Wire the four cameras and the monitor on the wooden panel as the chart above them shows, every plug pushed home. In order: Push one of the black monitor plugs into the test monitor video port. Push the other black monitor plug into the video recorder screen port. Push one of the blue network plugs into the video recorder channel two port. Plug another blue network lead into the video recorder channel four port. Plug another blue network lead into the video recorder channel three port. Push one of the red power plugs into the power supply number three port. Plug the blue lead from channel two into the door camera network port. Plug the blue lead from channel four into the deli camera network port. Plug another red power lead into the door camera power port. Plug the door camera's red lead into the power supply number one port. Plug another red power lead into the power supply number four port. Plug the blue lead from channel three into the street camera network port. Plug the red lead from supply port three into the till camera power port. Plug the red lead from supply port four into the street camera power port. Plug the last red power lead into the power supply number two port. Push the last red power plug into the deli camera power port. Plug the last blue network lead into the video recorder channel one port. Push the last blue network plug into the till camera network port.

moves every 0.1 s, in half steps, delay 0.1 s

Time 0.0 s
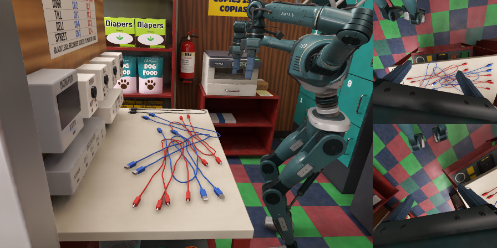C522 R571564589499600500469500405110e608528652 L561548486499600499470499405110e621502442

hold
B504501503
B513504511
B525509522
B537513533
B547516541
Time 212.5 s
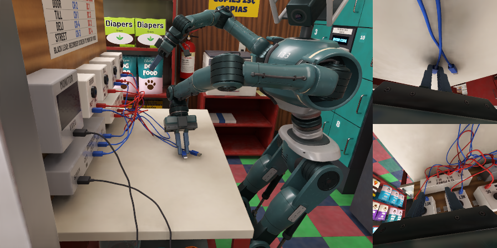C522 R467552527442582498503500400050e545500585 L501609444513582444598500522014e528532416

L472450464500544500500
L465450456500554500500
L457454453500560500500
L449460450501564503500
L446466451501564503500
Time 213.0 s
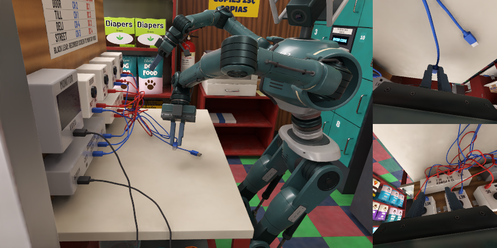C522 R467552527442582498503499400050e545500585 L493596434489582444598500480014e532520405

L442470453500566500500
L443476456500566500500
L445478460500564500500e542488439
L451480466500560500500e540492445
L453482473501554503500e535502453
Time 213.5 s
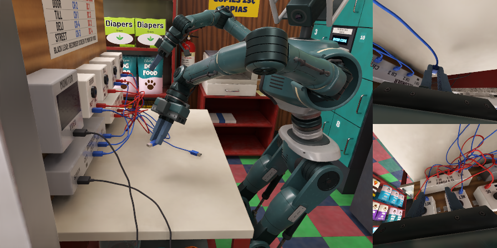C522 R467552527442582498503499400050e545500586 L478588421458582461568500426014e543515387

L455486477501550503500e529508462
L458486481500546500500e524510468
L461488483500542500500e520508475
L467490485499536502500
L473492486499530502500
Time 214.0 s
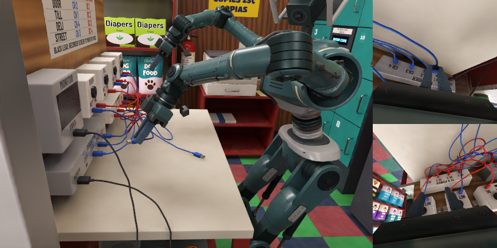C522 R467552527442582498503500400050e545500586 L466584415445582484527500404014e550516377

L484496491500520500500
L491498496500512500500
hold
hold
hold
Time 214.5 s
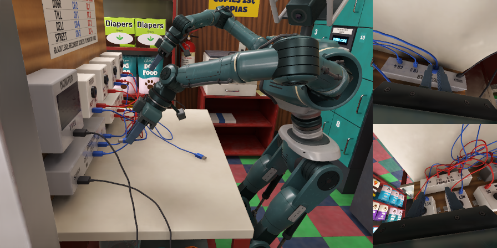C522 R467552527442582498503500400050e545500586 L461583413443582494511500401014e552518375

L498500496
L496500492500502500500
L489500480
L484500467502504501500
L481498460
L479498456500504500500
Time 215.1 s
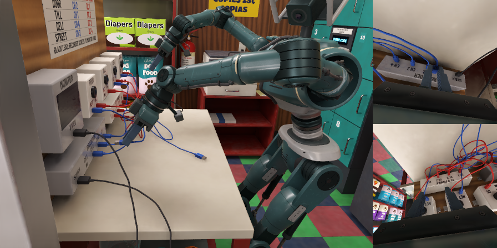C522 R467552527442582498503500400050e545500586 L459583407443582495508500400014e553519373

L477498455500504500500
L477500455500504500500
L478498461500504500500
L482498466499504502500
L488500475
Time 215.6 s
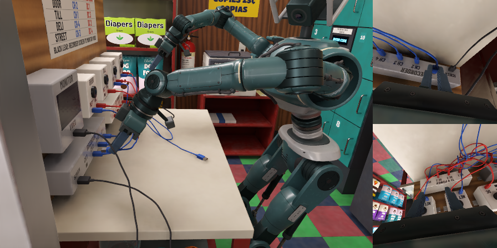C522 R467552527442582498503500400050e545500586 L453583397443582498505501400014e553522372

L493500485500502500500
hold
hold
L500500500
hold
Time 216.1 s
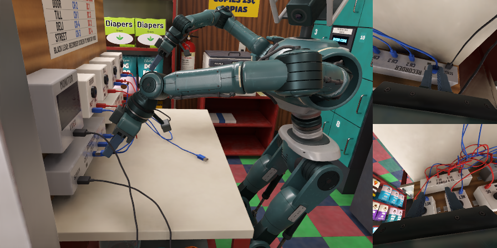C522 R467552527442582498503500400050e545500586 L451583393443582498503500400014e553523372

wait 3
L497514505
L490530510500498500500
L484546516499498502500e476508520
L479552520e470512526
L475540515e471520524
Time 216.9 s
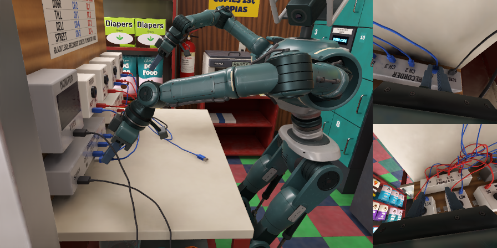C522 R467552527442582498503500400050e545500585 L448592397442581497504500400014e549525376

L472522505500498500500
L474506502
L479500502
L486498500
L488500499
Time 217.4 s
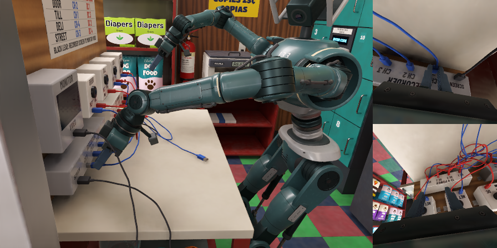C522 R467552527442582498503500400050e545500585 L443594397442582497505500400014e544528380

L491502499
hold
hold
L491502499
L484502499
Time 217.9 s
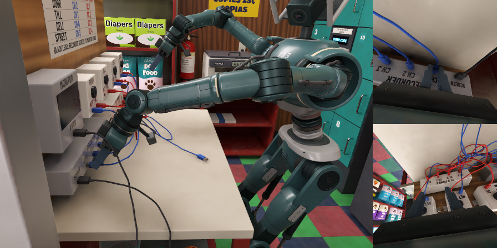C522 R467552527442582498503500400050e545500585 L441594397442582497505500400014e543529382

L480502498
L477504499
L481504499
hold
L484502499
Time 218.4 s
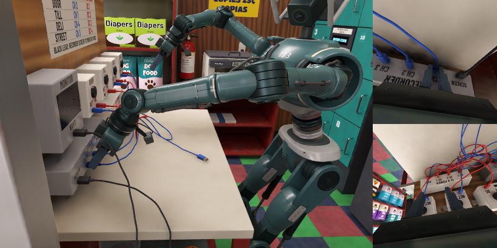C522 R467552527442582498503500400050e545500585 L440594397443582497505499400014e542530383

hold
hold
L493502500
L501502498
L503502499
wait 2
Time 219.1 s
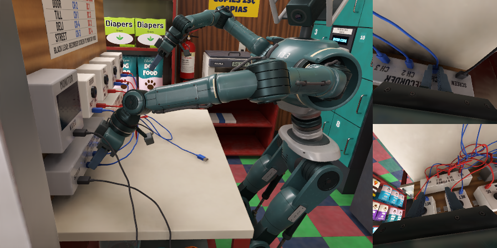C522 R466552527442582498503500400050e545500586 L440594397442581497505500400014e543530382

L502502501500500500515
hold
hold
L500498500
hold
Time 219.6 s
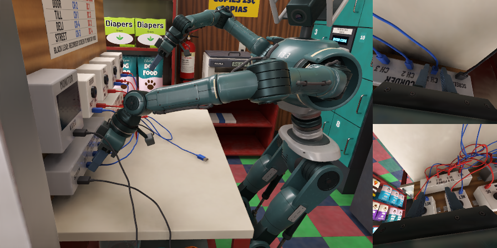C522 R467552527442582498503500400050e545500585 L441595397442581497505500400029e543530382

L504496501
L512492501
L530484502500498500500
L548476504499494497500
L568464508499486497500
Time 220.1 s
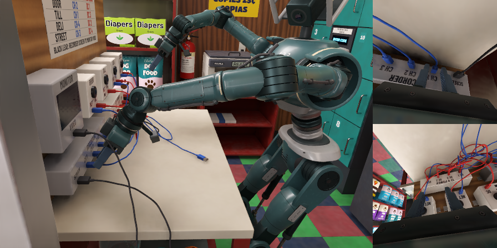C522 R466552527442582498503500400050e545500585 L445592398442581496506500400029e545527379

L580460514501478498500
L580462514501468498500e539476471
L573470514499456497500
L563484514499444497500
L557492515499436497500
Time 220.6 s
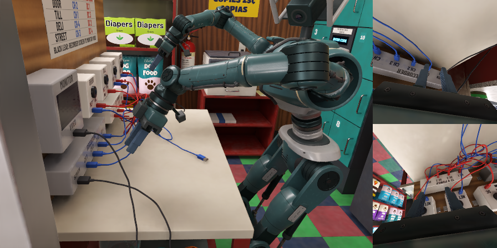C522 R467552527442582498503500400050e545500585 L467582402448582476541500409029e555518373

L561496520499430497500
L567498526498428499500
L570502529498428499500
L572506533501428498500
L570512536501428498500
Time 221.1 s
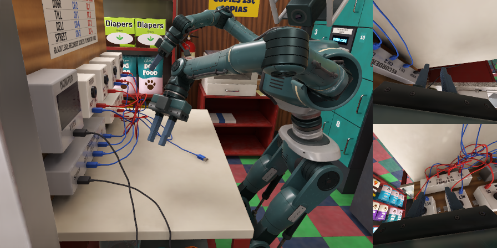C522 R467552527442582498503500400050e545500585 L485581409473582449589501453029e547514382

L566518538499428497500e462498552
L563524546499428497500e463498554
L561526552499430497500e466508549
L562526557499430497500e469518545
L560526565501430498500
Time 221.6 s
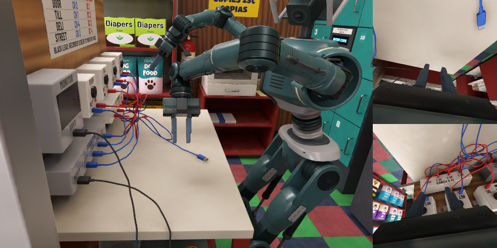C522 R467552527442582498503500400050e545500585 L502588422511582444598500519029e537516396

L554530569500432500500
L549536570500436500500
L542540566500446500500
L534540557500456500500
L521530536500470500500
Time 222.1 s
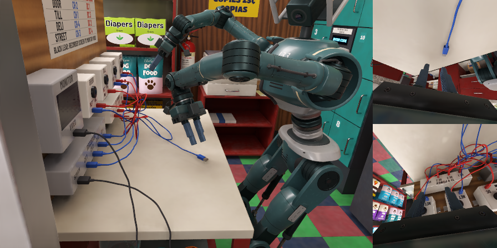C522 R467552527442582498503500400050e545500585 L515598440539582458574500568029e532525405

L511516520501484498500
L504506508
L501502503500498500500
hold
hold
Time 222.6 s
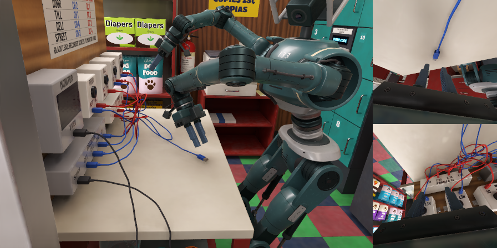C522 R467552527442582498503500400050e545500585 L516600443542582461568500573029e531526406

hold
L499510497500502500500
L499522497500504500500
L498528499500504500500
L497528501502504501500
L500530500
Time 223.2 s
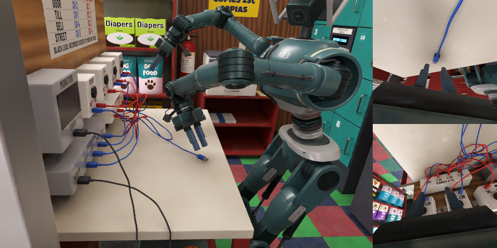C522 R467552527442582498503500400050e545500585 L516604442541582460570500572029e530529406

L500530500
L500524500
L500518500
L500510500
L500506500
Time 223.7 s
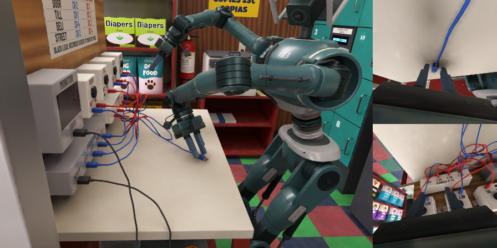C522 R467552527442582498503500400050e545500585 L516611442541582460570500571029e530533407

hold
hold
L500500500500500500471
hold
hold
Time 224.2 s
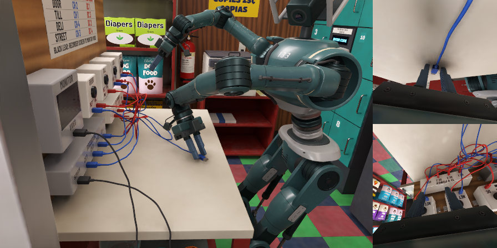C522 R467552527442582498503500400050e545500585 L516611442541582460570500571023e530533407

hold
hold
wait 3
L500496500
L498486499500502500500
L493466495500508500500
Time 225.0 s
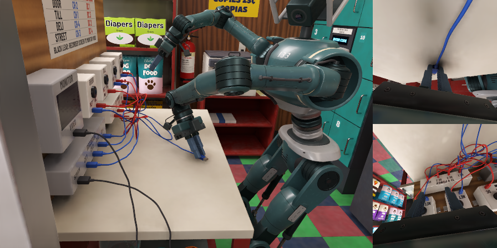C522 R467552527442582498503500400050e545500585 L516610442540582460571500571014e530532407

L486446488500516500500e506458499
L471426478500532500500e509446497
L453410470500548500500
L439402468500558500500
L430402471499562502500e518432505
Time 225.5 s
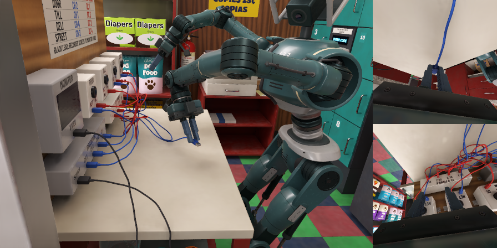C522 R467552527442582498503500400050e545500585 L508592437527582450588499547014e532522406

L424402477499562502500e521428512
L422400483500562500500e523436509
L422404490500562500500
L420406496499564502500
L419420505499564502500
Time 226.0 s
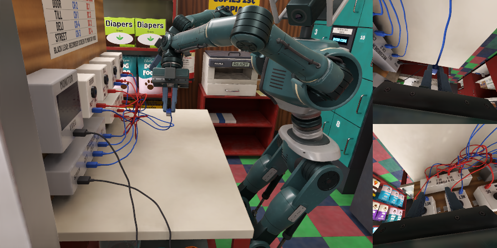C522 R467552527442582498503500400050e545500585 L485562432491582444599500484014e538503407

L419436512500566500500
L420460521500568500500
L426484527501570503500
L430496535502570501500
L434500542502570501500
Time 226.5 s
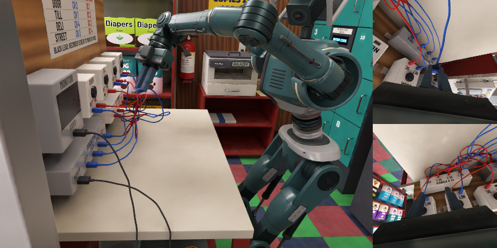C522 R467552527442582498503500400050e545500585 L463552438459582461569500428014e539503406

L442502550502572501500
L451506554502572501500
L462508552502564501500
L473508547502556501500
L485508533500540500500
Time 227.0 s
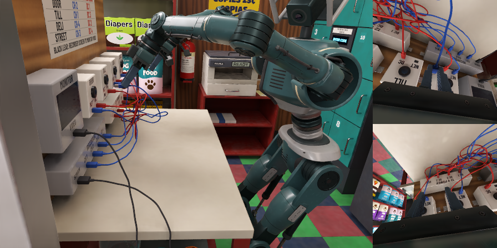C522 R467552527442582498503500400050e545500585 L451553451444582492514500401014e537509404

L495504518500522500500
L499502509
L501502503500502500500
hold
hold
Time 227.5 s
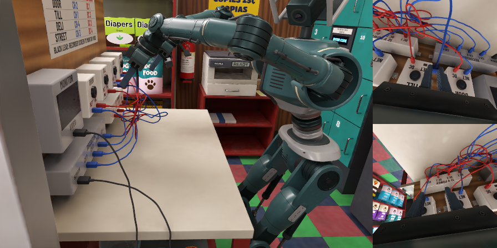C522 R467552527442582498503500400050e545500585 L450553454443582498503500400014e536510404

L500500500
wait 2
L494512508
L488526518
L480540530499498502500
L473546532
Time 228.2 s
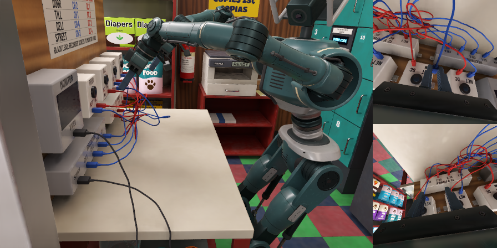C522 R467552527442582498503500400050e545500585 L448557456443582498504500400014e535512406

L471536524
L469516510
L474506502
L480502501
L484498499
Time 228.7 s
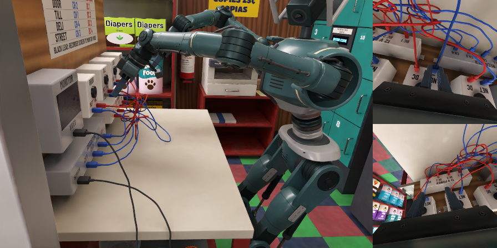C522 R467552527442582498503500400050e545500585 L440564461443582497504499400014e530517416

L488500499
L491500499499500502500
hold
hold
L489500498
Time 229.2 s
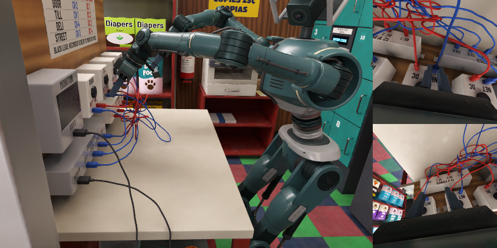C522 R467552527442582498503500400050e545500585 L439564461443582496504499400014e530518417

L482500498
L478500497
L475500497
hold
L482500498
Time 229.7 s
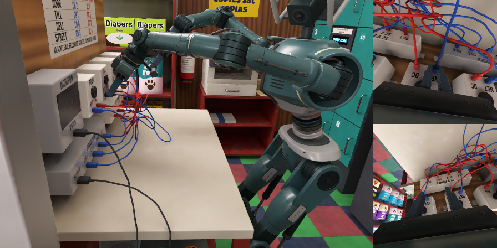C522 R467552527442582498503500400050e545500585 L437564461444583496504498400014e529519420

hold
hold
L493500500
L501500498
L503500499
hold
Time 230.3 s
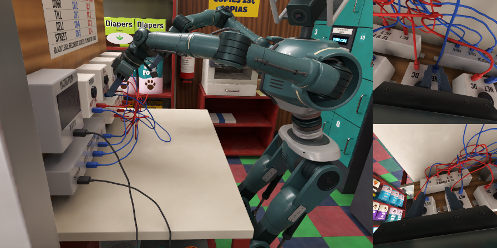C522 R466552527442582498503500400050e545500586 L437564461443582496504499400014e530519418

hold
L503500499500500500515
hold
hold
L500498500
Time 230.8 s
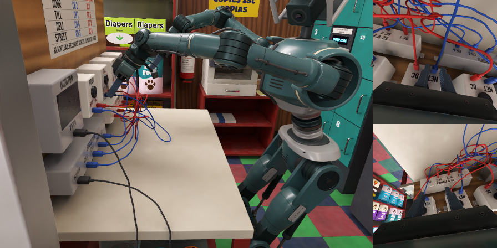C522 R467552527442582498503500400050e545500585 L438564460442582497504499400029e530518418

hold
L503496502
L509492501
L522482500
L534474499
L552470499
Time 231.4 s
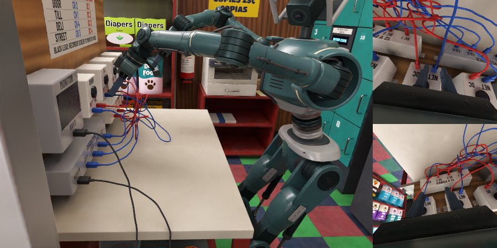C522 R467552527442582498503500400050e545500585 L441561461442582497504499400029e531515414

L567474502501500498521
L577476502
L579478501
L575482501
L565486501
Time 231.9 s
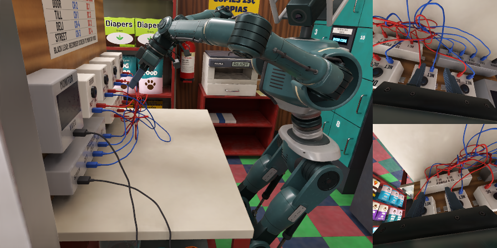C522 R467552527442582498503499400050e545500586 L458554461442582497504500400049e537508404

L543490501e517482482
L523494501e510486492
hold
L503500499
hold
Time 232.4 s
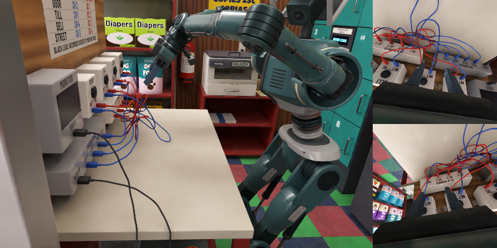C522 R467552527442582498503500400050e545500586 L468552461442582497504500400050e541504400

L500500500502500501500
hold
hold
hold
hold
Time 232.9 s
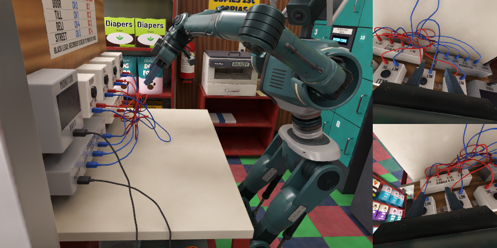C522 R467552527442582498503500400050e545500586 L469552461442582498504500400050e541504399

hold
hold
hold
hold
hold
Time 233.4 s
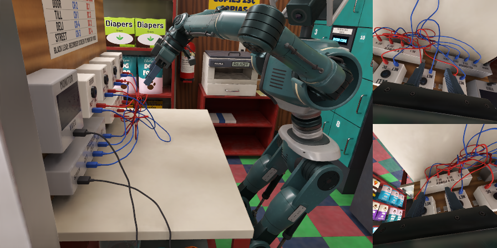C522 R467552527442582498503500400050e545500586 L469552461442582498504500400050e541504399

done
